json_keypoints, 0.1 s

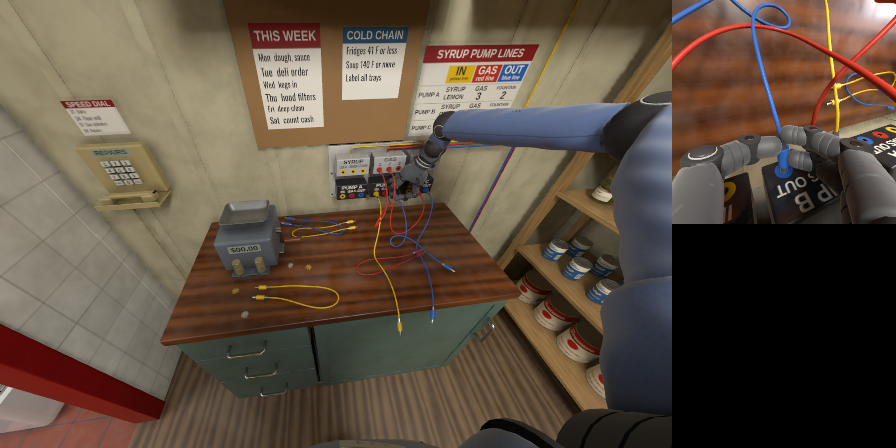R 937 -393 1032, 15 36 -92, 11 92 38, 1, tips 0 -14 160, 15 4 161, -15 14 161. Base. Camera 141 -19 1603, 75 -10 -65, -13 -99 0
{"arm": {"points": [919.3, -436.1, 1142.9, 936.1, -402.7, 1028.4, 938.4, -383.5, 1036.2], "thumb": [0.0, -14.1, 159.5], "index": [15.2, 4.3, 160.9], "middle": [-15.2, 14.4, 161.4]}, "base": [0.0, 0.0, 0.000]}

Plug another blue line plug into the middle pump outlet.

{"arm": {"points": [925.5, -435.9, 1143.1, 942.5, -402.1, 1028.8, 944.6, -383.7, 1036.3], "thumb": [0.0, 3.9, 147.5], "index": [15.2, -10.7, 150.9], "middle": [-15.2, -2.6, 152.4]}, "base": [0.1, 0.0, 0.000]}
